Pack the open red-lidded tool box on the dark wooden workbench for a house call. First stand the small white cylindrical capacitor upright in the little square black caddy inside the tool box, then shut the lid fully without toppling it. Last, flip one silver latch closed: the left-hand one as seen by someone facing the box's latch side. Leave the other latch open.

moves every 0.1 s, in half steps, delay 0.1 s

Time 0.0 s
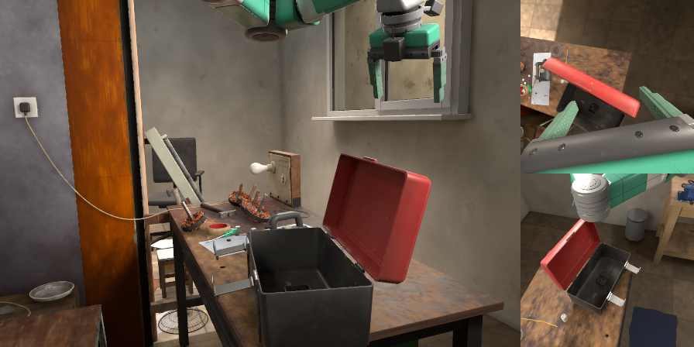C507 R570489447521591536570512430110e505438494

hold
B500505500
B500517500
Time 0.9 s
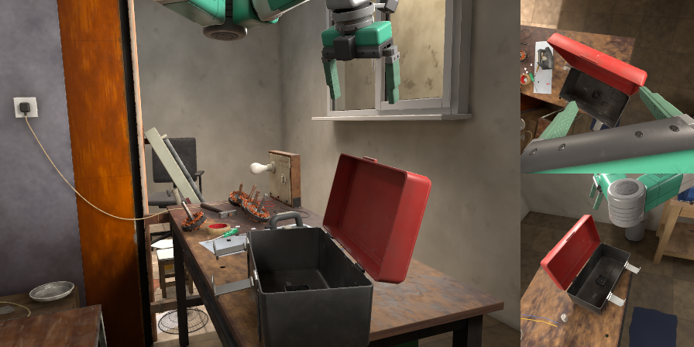C507 R542489437521591536571512430110e476438484

B500527500
B499511500
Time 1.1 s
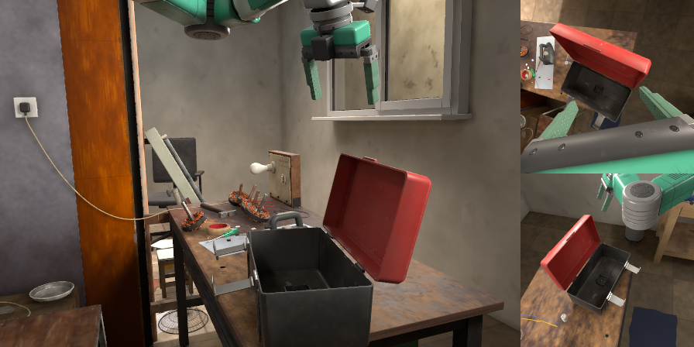C507 R537489436521591536571512430110e472438483

hold
hold
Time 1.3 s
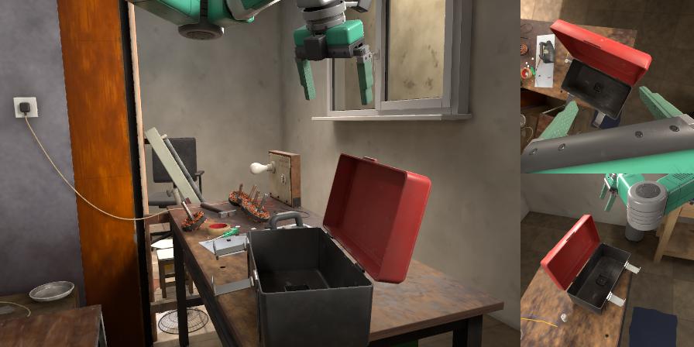C507 R536489435521591536571512430110e470438481

hold
hold
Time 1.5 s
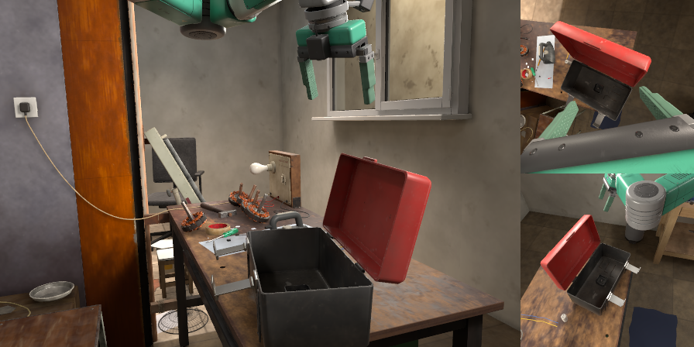C507 R536489435521591536571512430110e470438481

hold
hold
R500504500
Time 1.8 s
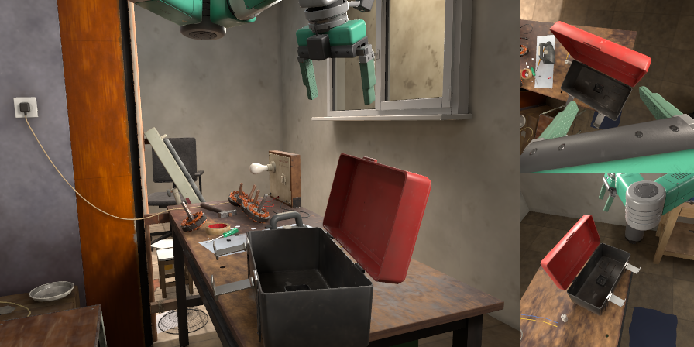C507 R536489435521591536571512430110e470438481

R500514500e500514500
R500528500e500530500
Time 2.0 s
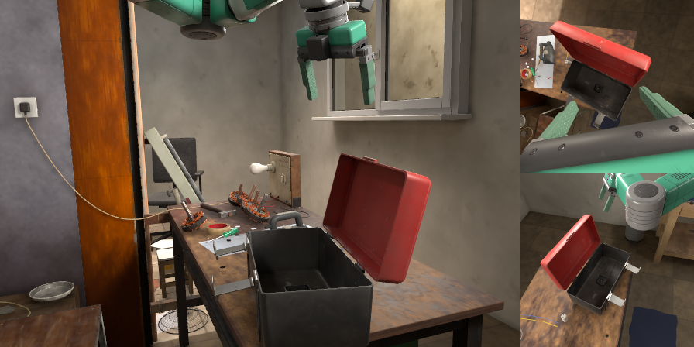C507 R536489435521591536571512430110e470438481

R500542500e500542500
R500552500e500548500
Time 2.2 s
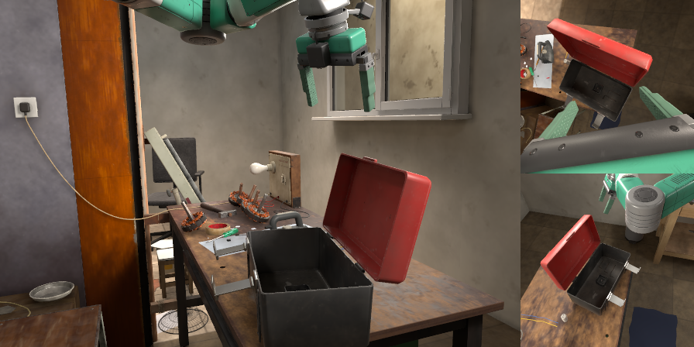C507 R536493435521591536571512430110e470441481

R500554500e500550500
R500552500e500550500
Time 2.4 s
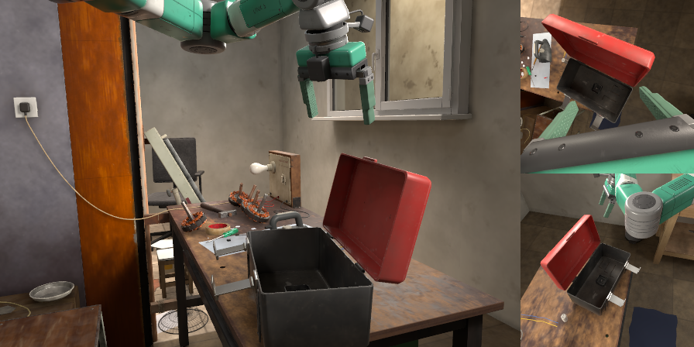C507 R536499435521591536571512430110e470446481

R500548500e500548500
R500546500e500548500
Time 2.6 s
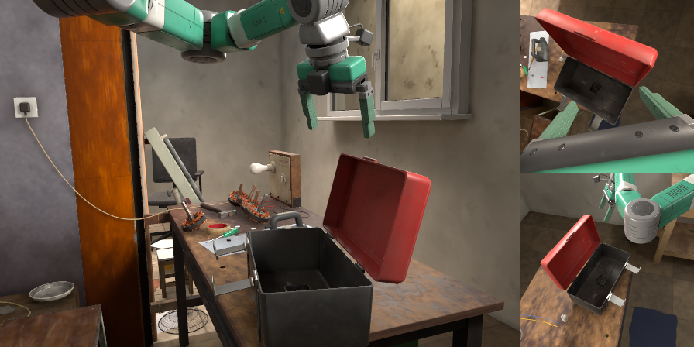C507 R536505435521591536571512430110e470454481

R500548500e500548500
R500548500e500548500
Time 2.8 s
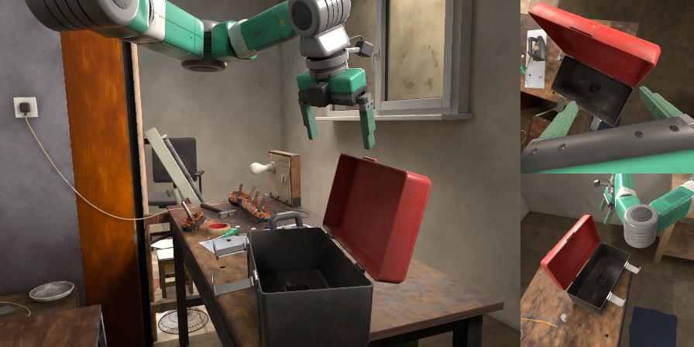C507 R536509435521591536571512430110e470456481

R500546500e500546500
R500538500e500542500
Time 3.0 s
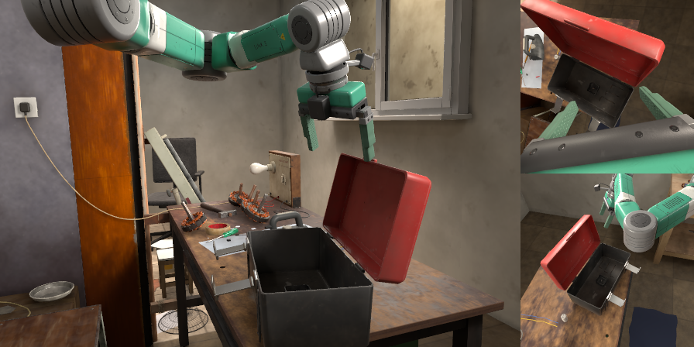C507 R536514435521591536571512430110e470461481

R498528499e500534500
Re500518500
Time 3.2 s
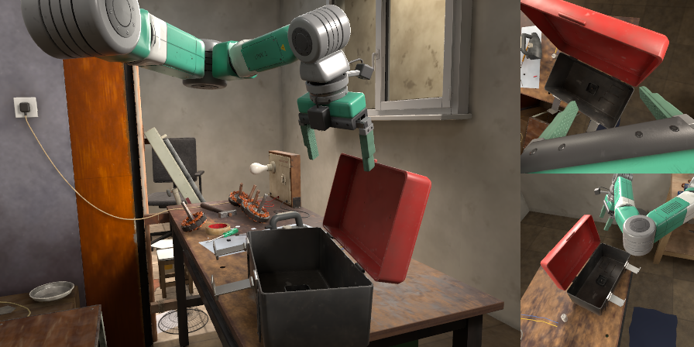C507 R536518435521591536571512430110e470467481

hold
R502500501
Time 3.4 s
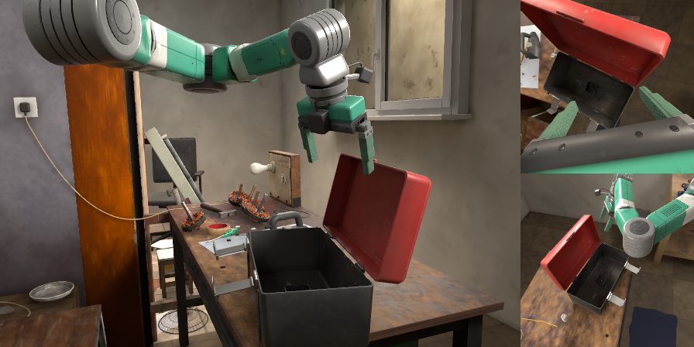C507 R536519435521591536571512430110e470468481

hold
hold
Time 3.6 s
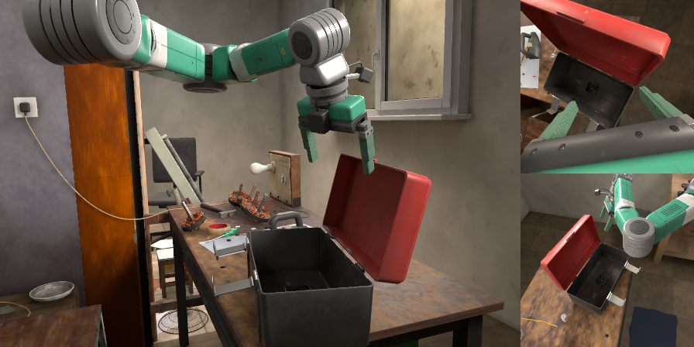C507 R536519435521591536571512430110e470468481

hold
R496508528502504497460e471470512
R491514558502506494460e435460523
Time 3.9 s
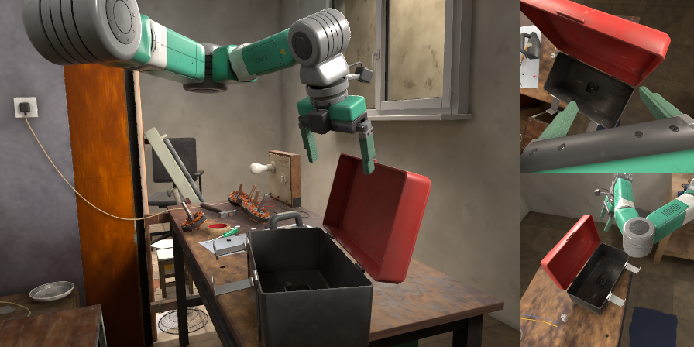C507 R536519435521591536571512430110e470468481

R483520589504510491460e399476528
R481524600503512488474e378500523
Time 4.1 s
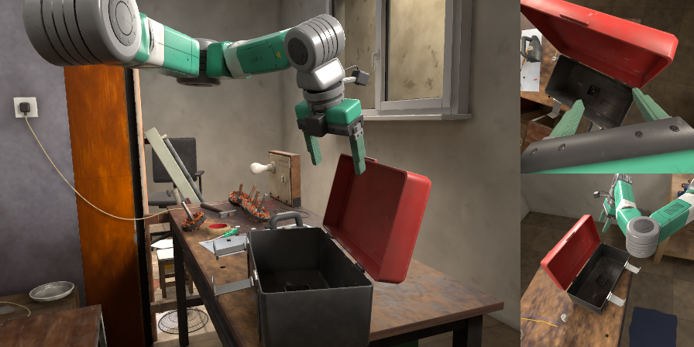C507 R535521443524590537569511428065e459463485

R480526608504514486500e368504517
R482526610504514486500
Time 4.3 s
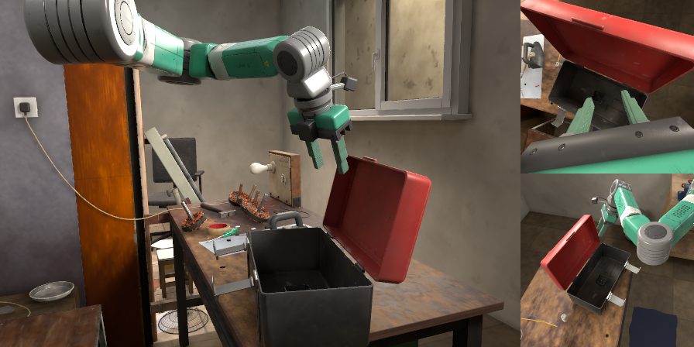C507 R533523453530588537566509425050e445463487

R482526610504514486500
R481528607504514486500
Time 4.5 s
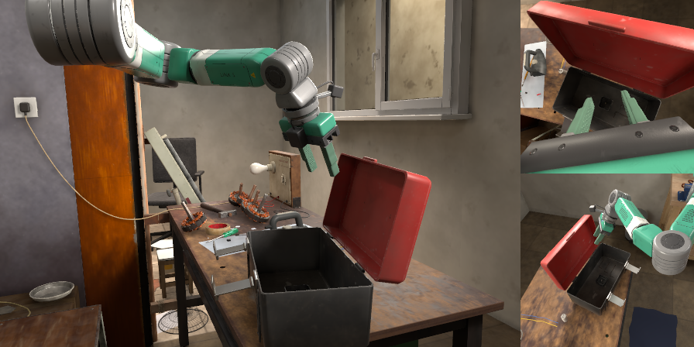C507 R532525462534587536563507423050e439464487

R480534608504514486500
R481538607504514486500
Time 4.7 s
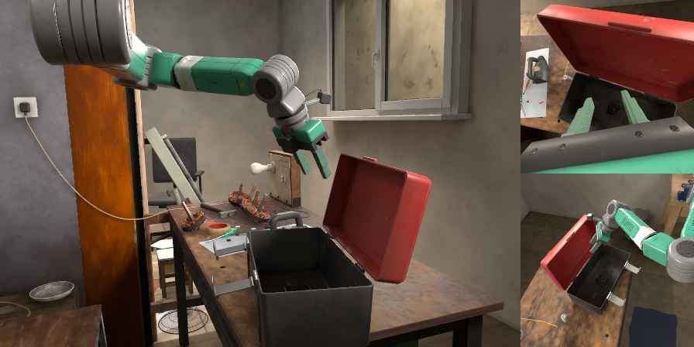C507 R529529476542584536559505419050e423466485

R483542603504514486500
R483548601504514486500
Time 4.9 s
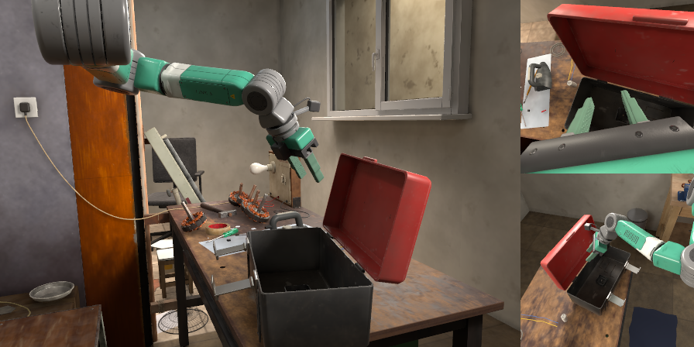C507 R527533487547581534555504417050e415468483

R484552599505514484500
R483556596505514484500
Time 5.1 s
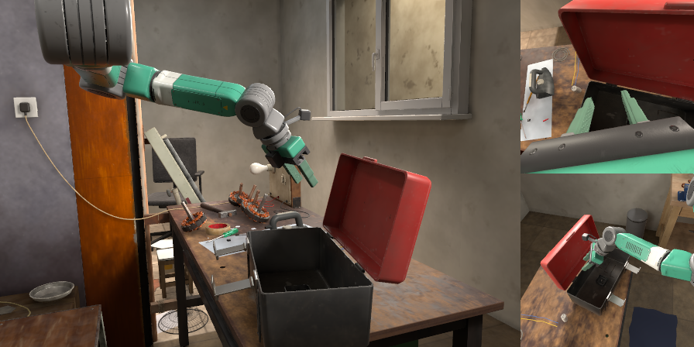C507 R526537494551579533552503414050e413469482

R482560593504514486500
R485564590504512486500
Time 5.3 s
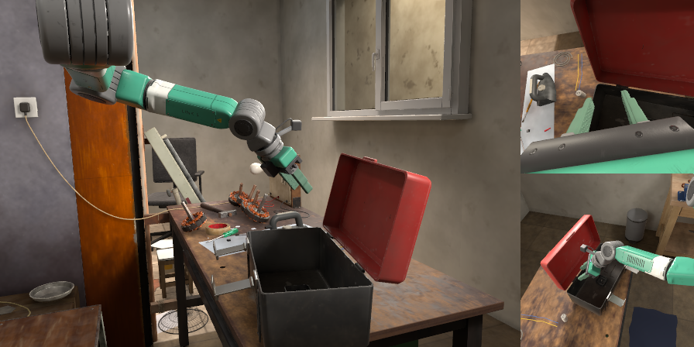C507 R524543504557576532547501412050e409471481

R487570587504512486500
R486574581504514486500
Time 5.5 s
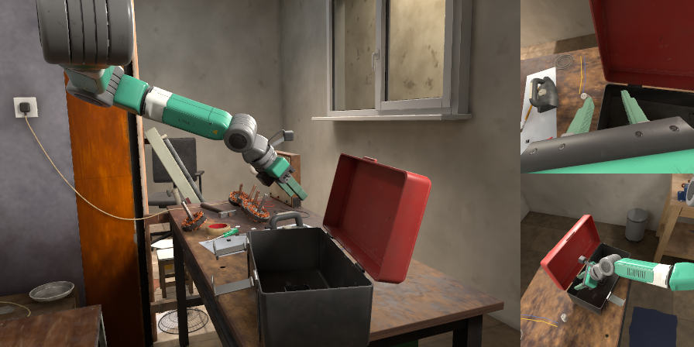C507 R523549514562573530543501410050e408473480

R488576578504514486500
R487578580506512487500
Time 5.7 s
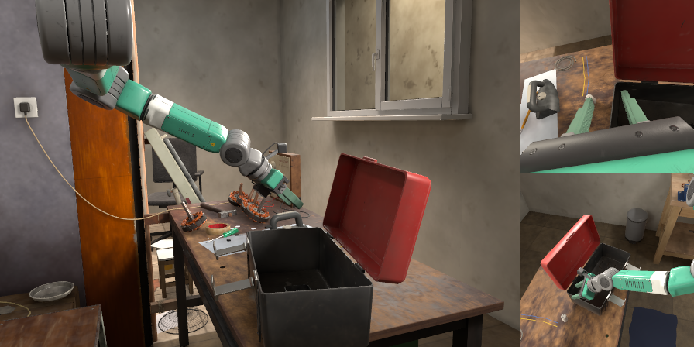C507 R521559524568568527538499407050e415472483

R489578576506512487500e585514517
R489576569506512487500e573550505
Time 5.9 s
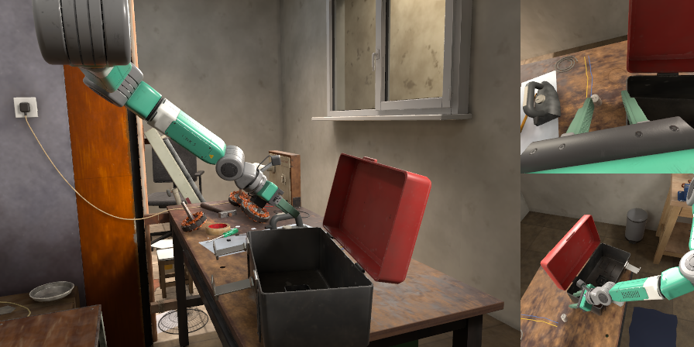C507 R520565530571565526534499406050e420471484

R489570550504510491500e557564496
R494552534502506494500e537560491
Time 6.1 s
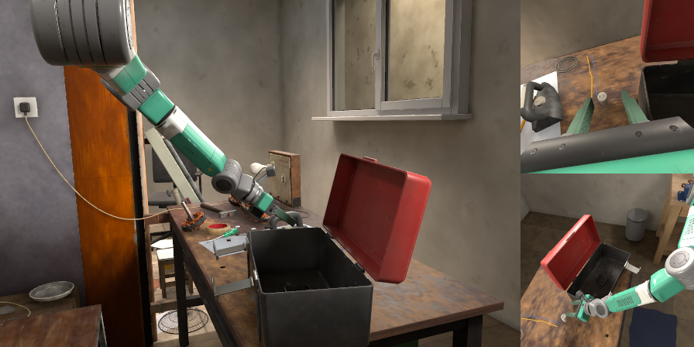C507 R519573538575561524530500405050e428475485

R497528519
hold
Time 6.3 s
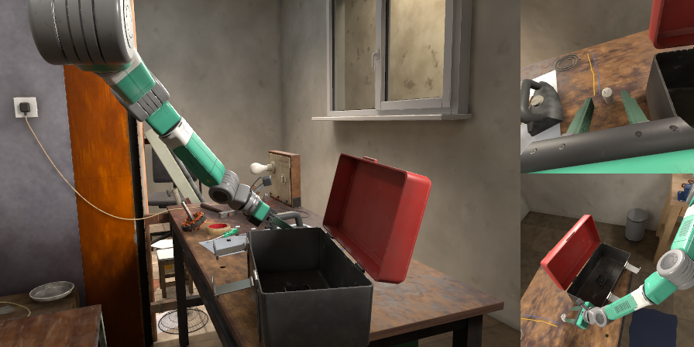C507 R518579541578559522527500404050e432481484

R499502502502500501500
hold
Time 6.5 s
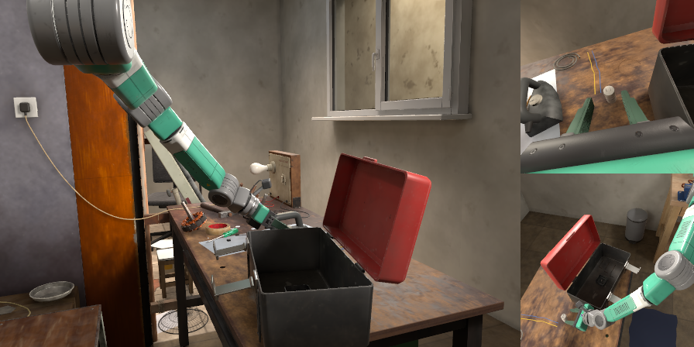C507 R518580542578559522527499404050e433483484

hold
hold
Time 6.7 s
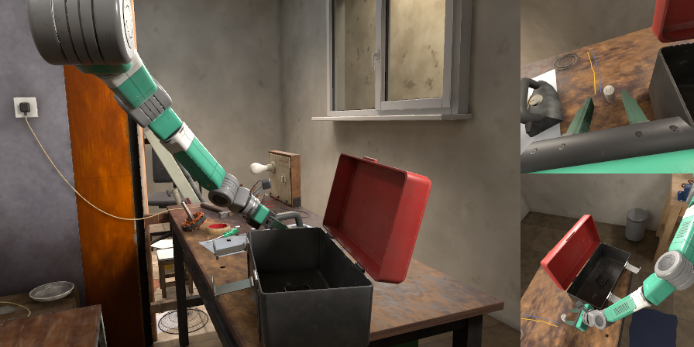C507 R518580542578559522527500404050e433483484

R519518503e516528494
R536538507e538552486
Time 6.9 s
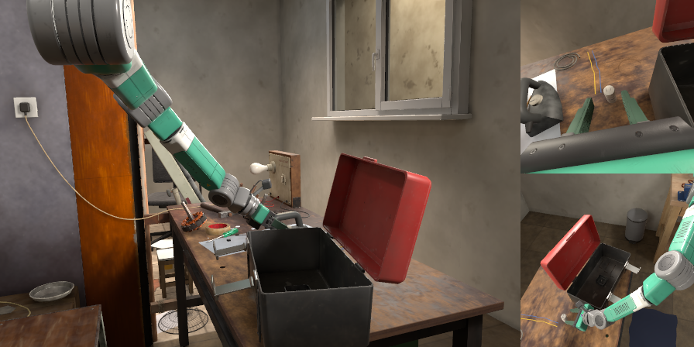C507 R519581543578559522527500404050e434485483

R544546505e550564482
R540542509
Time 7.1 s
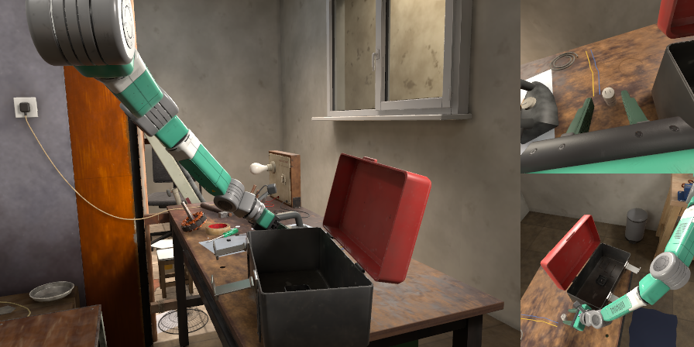C507 R522585543578559521527500404050e437488482

R532538509
R532532506
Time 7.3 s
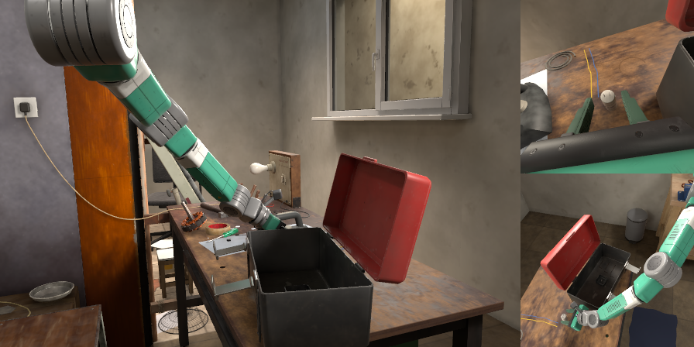C507 R527590544578559521526500404050e446497479

R517520504
R506508502
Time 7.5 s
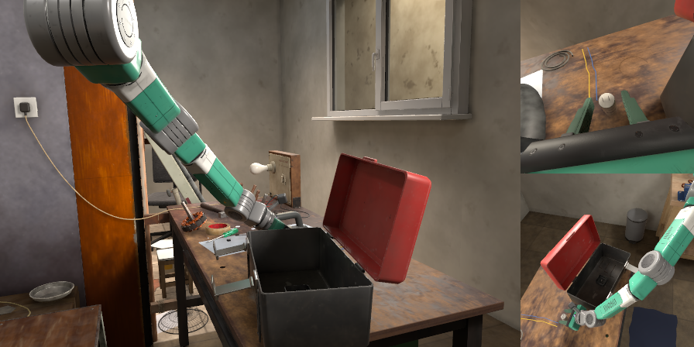C507 R529592545578559521527500404050e450500477

hold
R500500500500500500471
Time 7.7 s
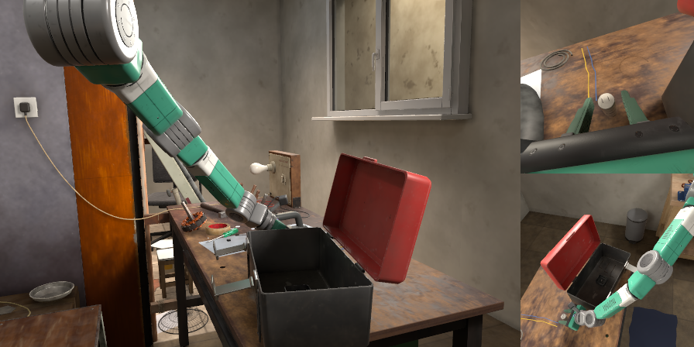C507 R529593545578559522527500404050e450500477

hold
R500500500
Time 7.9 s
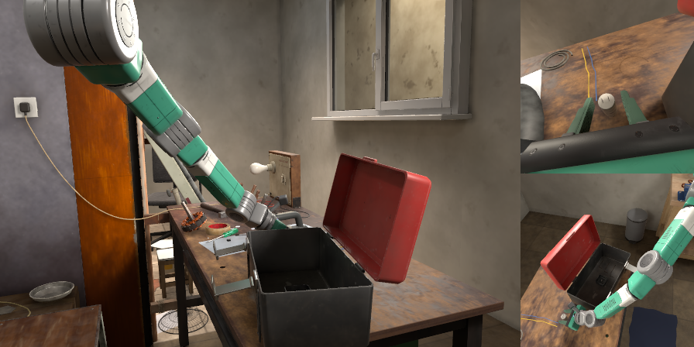C507 R529593545578559522527500404037e450500477

hold
hold
R500500500500500500494
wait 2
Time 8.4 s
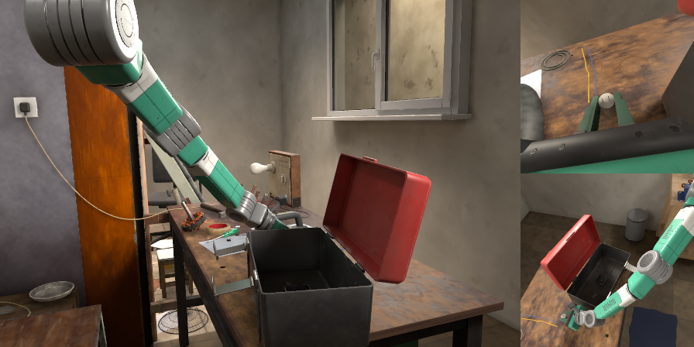C507 R529593545578559522527500404026e450500477

R500474500e466482512
R500442500
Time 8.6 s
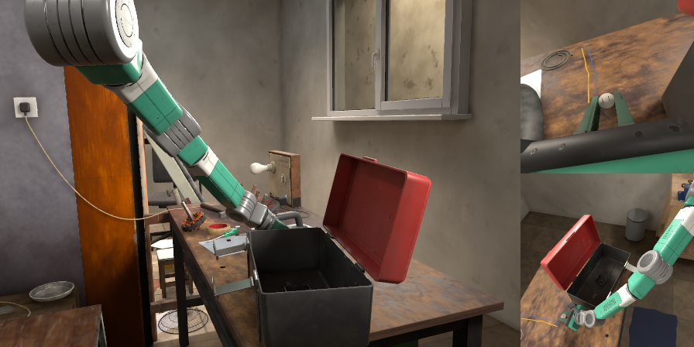C507 R530591544578559522527500404026e448499478

R493414496501496498500
R493402481499494497500
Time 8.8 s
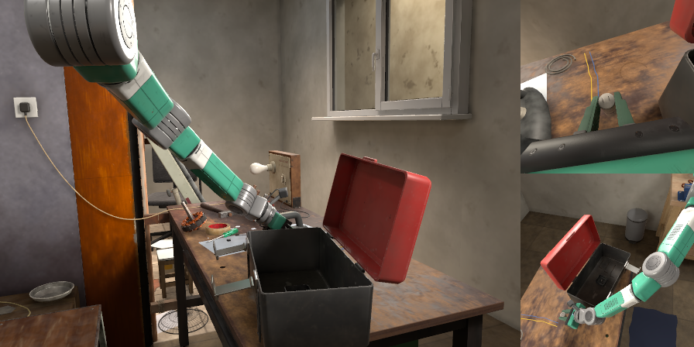C507 R529585545577559522528500404026e444496480

R488400466498490499500
R486402460500486500500
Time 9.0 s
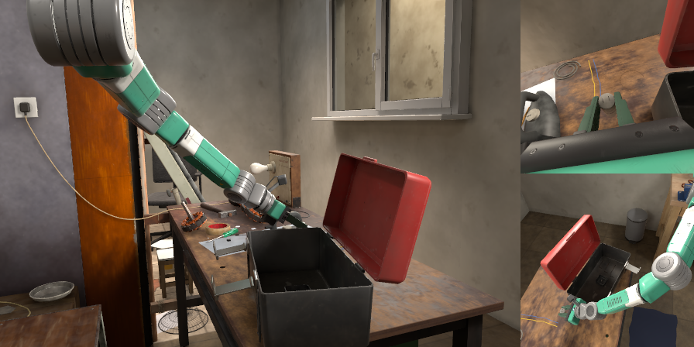C507 R528572541577559526532500405026e431483484

R482412448500482500500
R477422435498478499500
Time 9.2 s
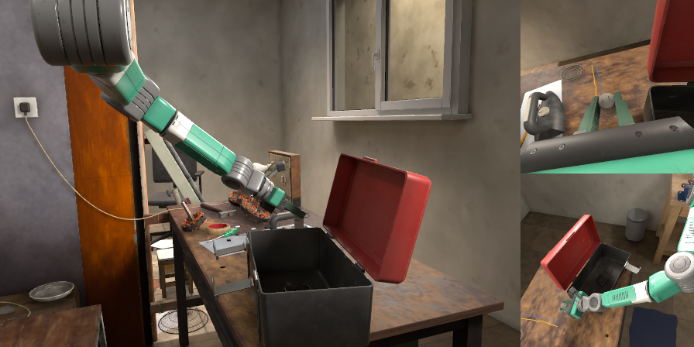C507 R527565538575559530536501407026e426480484

R472444422498472499500
R468468413500468500500e407562452
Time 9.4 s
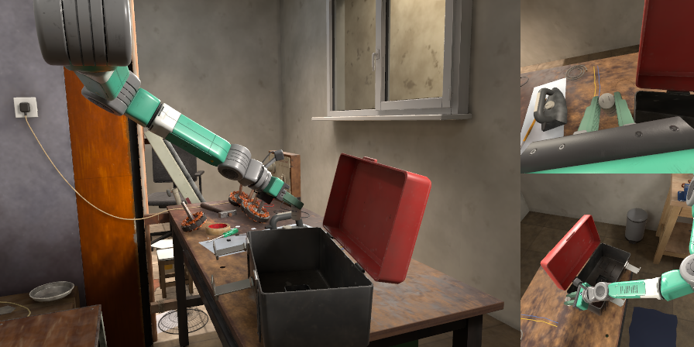C507 R523556529571559538547500412026e411477481

R465488403500464500500
R465498403500462500500
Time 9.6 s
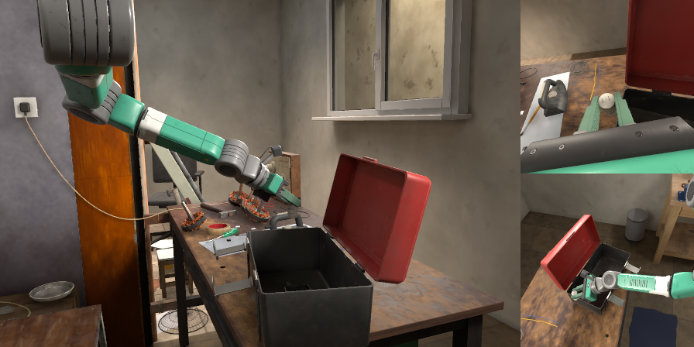C507 R520554521567559544555500416026e407481478

R466502402501462498500
R464502401501462498500
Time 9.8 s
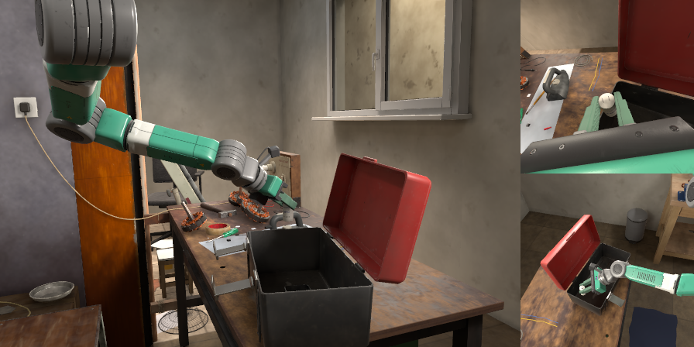C507 R517554511561559553565500424026e400491471

R461504401500462500500
R463504402500462500500
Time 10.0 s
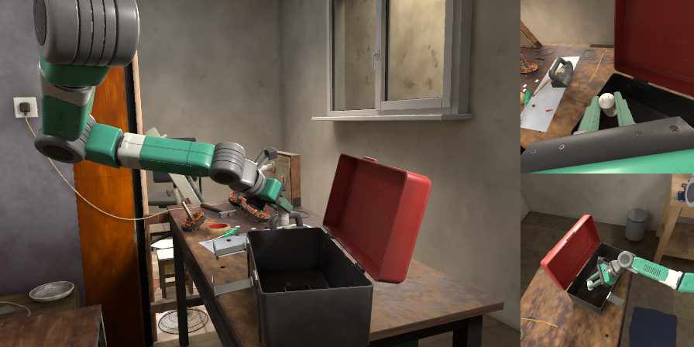C507 R511554498552559562577500436026e396505461

R464506401500462500500e510582440
R464504398500462500500e517580440
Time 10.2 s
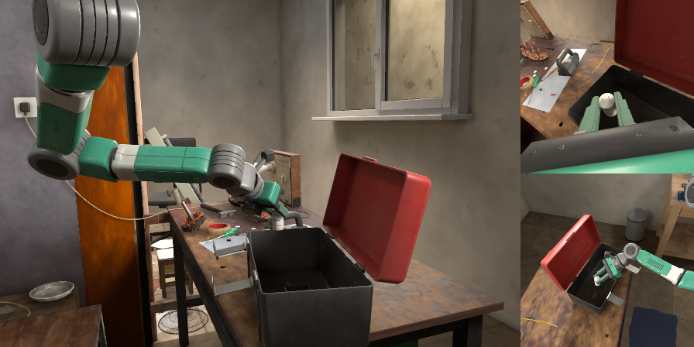C507 R508554488543558569585500447026e396513455

R463504402499464502500
R466506409499466502500
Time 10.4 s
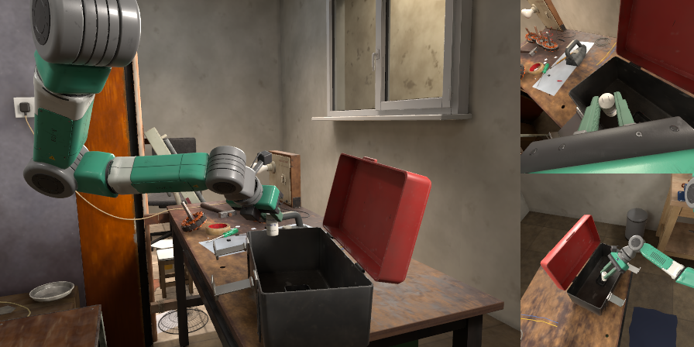C507 R505554481537558573589499455026e397517452

R472506425499472502500
R481504445500480500500
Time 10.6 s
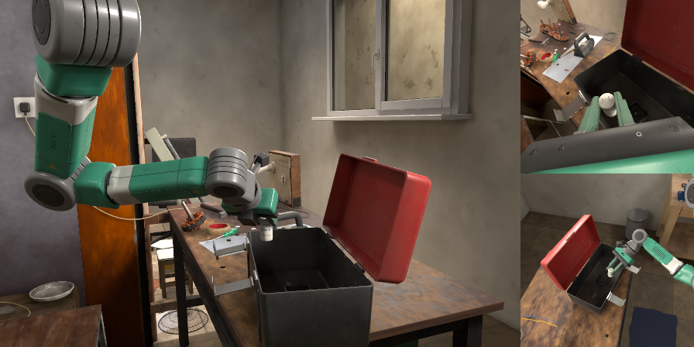C507 R501555470527559576595499468026e401525446

R490504472500488500500
hold
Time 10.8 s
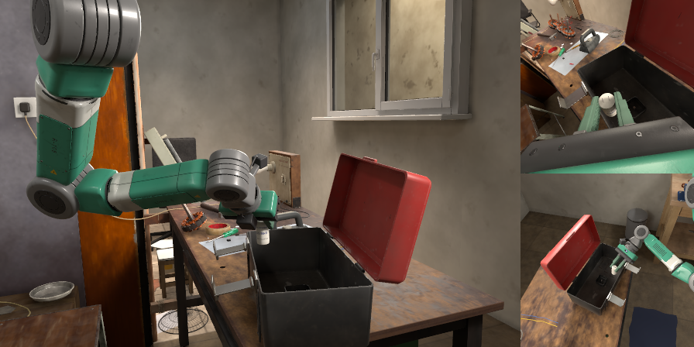C507 R499555467523559578596499472026e403527445

hold
hold
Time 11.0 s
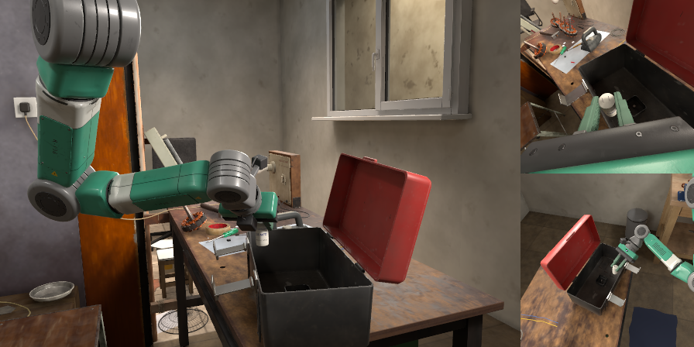C507 R499555466522559578596499473026e403527445

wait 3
R502502501
hold
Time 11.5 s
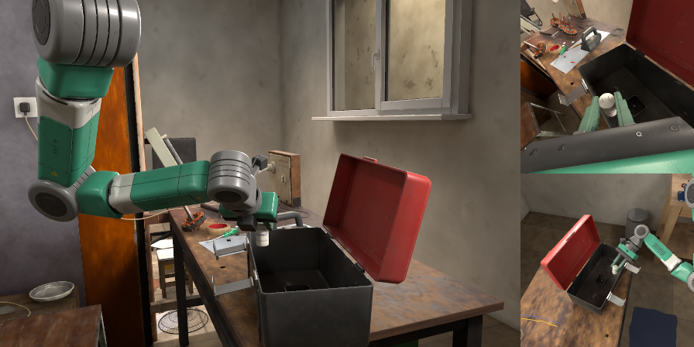C507 R499555466522559578596499473026e403527445

hold
hold
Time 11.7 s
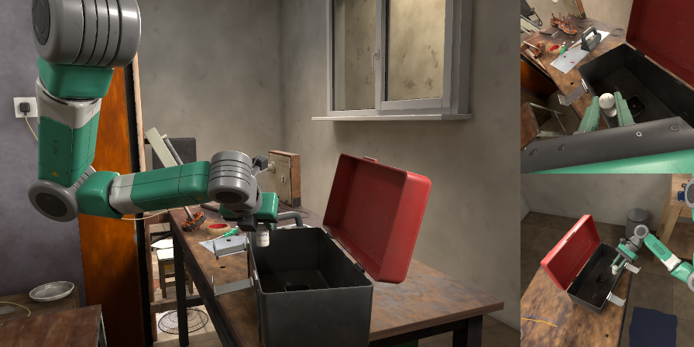C507 R499555467522559578596499473026e403527445

R524512506
R552524515e546530487
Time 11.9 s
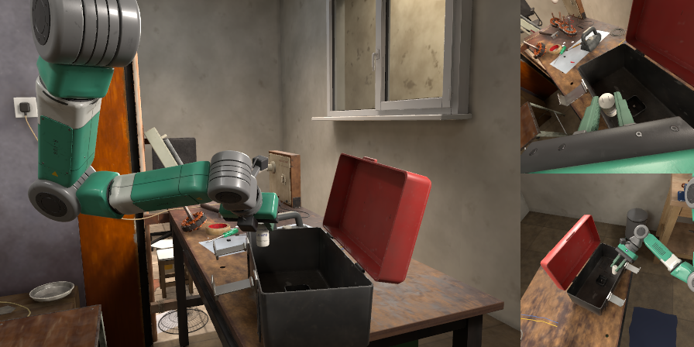C507 R501556467522559578596500473026e405528444

R580534523e567542481
R586544525e575542480
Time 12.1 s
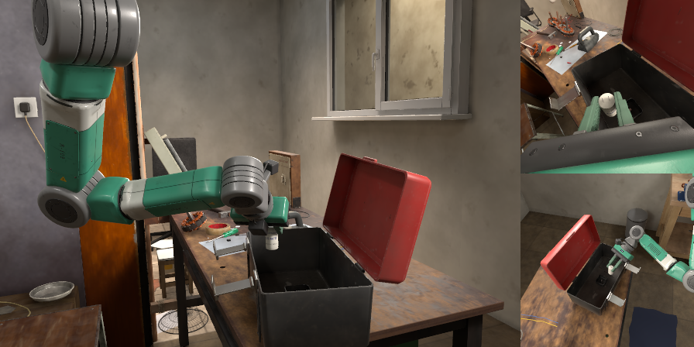C507 R507559469522559578596500473026e408530444

R576564523e565532480
R557580515e546522480
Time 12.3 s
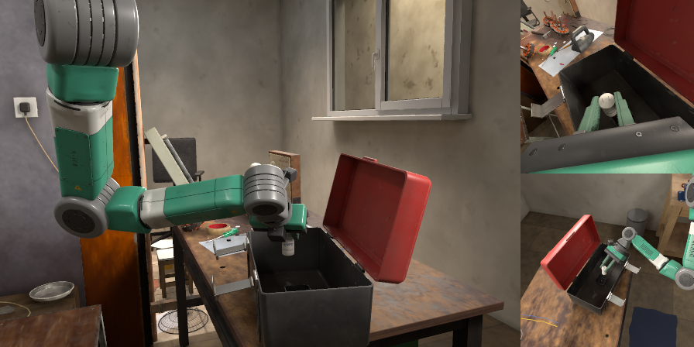C507 R516564472522559578596500473026e416535441

R528584508500502500500e524512485
R511576502
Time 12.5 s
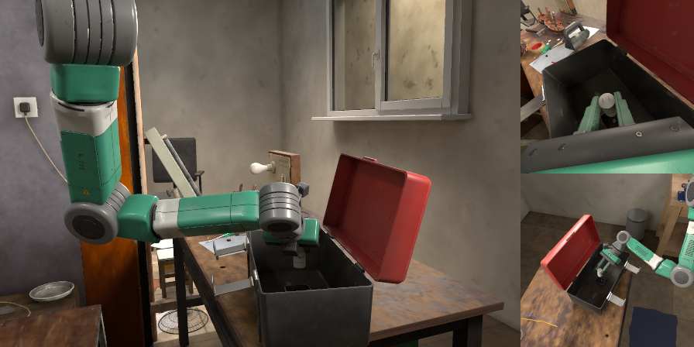C507 R521575473522559578596500473026e422538438

R500562500
R500548500
